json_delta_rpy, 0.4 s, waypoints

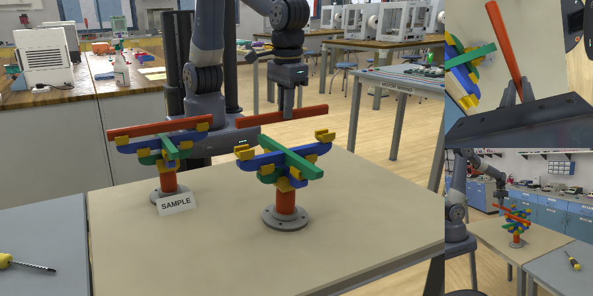R 459 71 200, -1 0 -100, -100 4 1, 15. Base. Camera 1136 -363 435, -86 34 -38, 38 92 -4

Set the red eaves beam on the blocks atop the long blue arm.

{"arm": {"position": {"x": 82.1, "y": -47.0, "z": 24.7}, "rotation": {"roll": -0.1, "pitch": -0.4, "yaw": 1.6}, "grip": 0.00}, "base": {"forward": 0.0, "left": -0.1, "turn_left": 0.0}}
